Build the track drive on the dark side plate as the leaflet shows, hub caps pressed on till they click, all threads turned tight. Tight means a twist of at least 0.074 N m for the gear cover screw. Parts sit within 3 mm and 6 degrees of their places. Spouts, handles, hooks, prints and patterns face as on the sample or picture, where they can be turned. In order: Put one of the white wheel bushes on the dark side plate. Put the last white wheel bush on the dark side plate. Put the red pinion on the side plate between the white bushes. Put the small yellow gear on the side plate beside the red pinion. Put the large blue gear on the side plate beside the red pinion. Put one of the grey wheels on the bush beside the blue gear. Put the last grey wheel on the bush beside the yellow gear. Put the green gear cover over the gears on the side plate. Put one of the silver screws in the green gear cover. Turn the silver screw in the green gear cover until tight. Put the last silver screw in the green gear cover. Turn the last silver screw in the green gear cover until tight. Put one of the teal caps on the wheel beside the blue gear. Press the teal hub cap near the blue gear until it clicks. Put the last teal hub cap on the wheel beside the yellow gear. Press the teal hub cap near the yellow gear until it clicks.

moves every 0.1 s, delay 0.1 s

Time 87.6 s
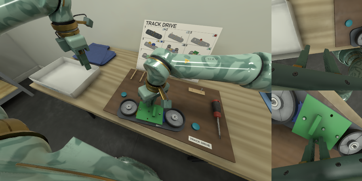C551 R518592305500600500417500444012e584529278 L446560333501600500572499431035e384523300

R500499499501439500500
R500499500500439500500
R500499500500439500500
R500500500500439500500
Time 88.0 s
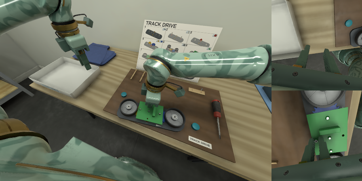C551 R518592305500600501490501400012e583523278 L446560333501600500572499431035e384523300

R500500499501438500500
R500500499501439500500
R500499499500439500500
R500499500500439499500
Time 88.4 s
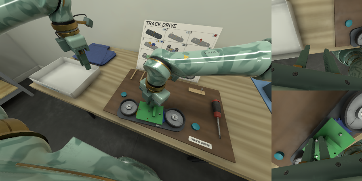C551 R518592304500600501571501429012e582519278 L446560333501600500572499431035e384523300

R500499500500439500500e497496500
R500500499500439500500
R500500499500439500500
R500500500501443500500
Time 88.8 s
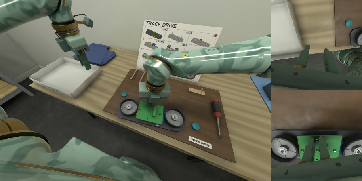C551 R518592305500600501600500509012e581517277 L446560333501600500572499431035e384523300

R500499500500463500500
R500499499500485500500
hold
hold
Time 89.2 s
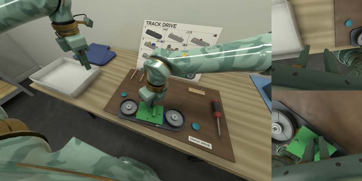C551 R518592305500600501580500560012e581515277 L446560333501600500572499431035e384523300

R500499500500525500488
R501499500500549500500
R501499500500561500500
R500499499500562500500
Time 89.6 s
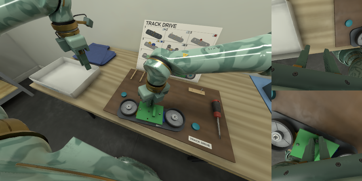C551 R518592305500600501595500530012e581516277 L446560333501600500572499431035e384523300

R500500499500562500500
R500500499500561500500
R500500499499561500500e505512501
R500500499499561501500
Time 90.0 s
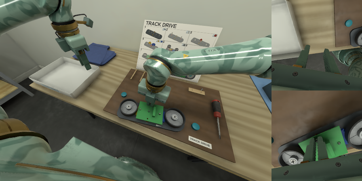C551 R518592305501600501584500445007e582518277 L446560333501600500572499431035e384523300

R500500499500562501500
R500500499500562500500
R500500499500562500500
R500500499500561500500
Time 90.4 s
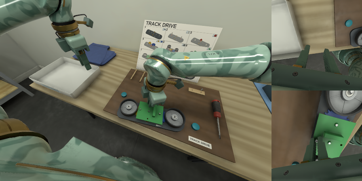C551 R518592305500600501511501401007e583523278 L446560333501600500572499431035e384523300

R500500499500561500500
R500500499500561500500
R500500499500562500500
R500500499500562501500
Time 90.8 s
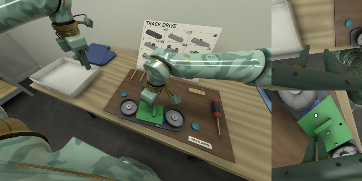C551 R518592305500600501431501428006e584527278 L446560333501600500572499431035e384523300

R500500499500561501500
R500500499499561501500e501518501
R500500499499561500500
R500500499499562500500
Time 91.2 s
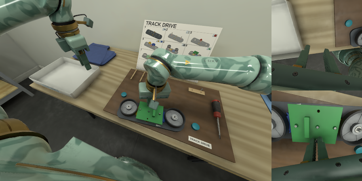C551 R518592305500600501400500508007e585533278 L446560333501600500572499431035e384523300

R500500499500562500500
R500500499500562501500
R499500499500561501500
R499500499499561501500
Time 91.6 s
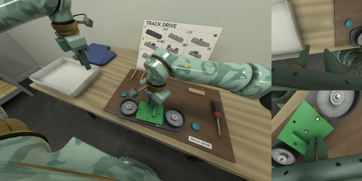C551 R518592305500600501444499583007e585539278 L446560333501600500572499431035e384523300

R499500499499561500500
R499500499500561500500e497521499
R499500499500561501500
R499500499500558501500
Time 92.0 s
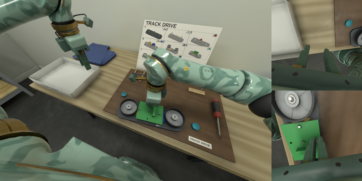C551 R518592304501600501527499596007e584546278 L446560333501600500572499431035e384523300

R499500499499537501500
R499500500500514501500
hold
R499500500500500500500
